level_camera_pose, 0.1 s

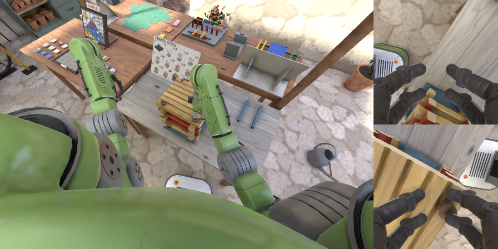R 59 596 352, 0 100 0, -1 0 -100, 25, tips 19 -21 146, 18 21 147, -18 19 145, -18 -20 146. L -371 578 462, 0 100 0, -2 0 100, 24, tips 19 20 147, 18 -20 147, -18 -20 146, -18 21 147. Base. Camera 918, 0 90 44, 100 0 0
R515649338500600500499500400025t500500500i500500500m500500500r500500500 L407645365500600500498500600024t500500500i500500500m500500500r500500500 B500500500

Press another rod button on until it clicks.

R515652338500600500499500400025t500499500m500501502 L407645365500600500498500600025
